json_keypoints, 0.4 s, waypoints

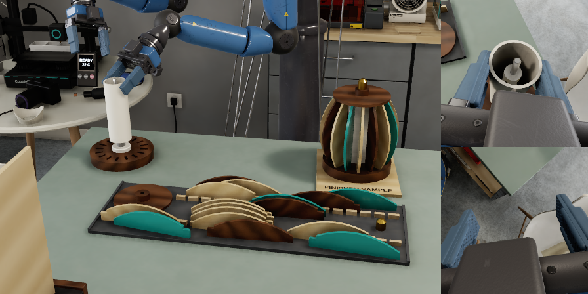R 549 23 1071, 3 53 -85, 85 43 31, 94. L 527 299 1057, 74 46 -50, 53 -85 0, 55. Base. Camera 755 1780 1593, -28 -85 -43, -94 33 -2
{"right": {"points": [544.9, -40.6, 1172.6, 500.5, -1.4, 1053.7, 597.1, 48.0, 1088.6]}, "left": {"points": [438.9, 244.1, 1116.5, 547.1, 267.5, 1057.0, 507.6, 330.9, 1056.9]}, "base": [0.0, 0.0, 0.000]}

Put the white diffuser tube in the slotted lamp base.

{"right": {"points": [544.8, -40.7, 1172.6, 500.5, -1.4, 1053.6, 597.1, 48.0, 1088.6]}, "left": {"points": [438.2, 244.0, 1108.3, 545.3, 268.9, 1048.6, 507.9, 329.0, 1048.6]}, "base": [-0.1, 0.0, 0.000]}
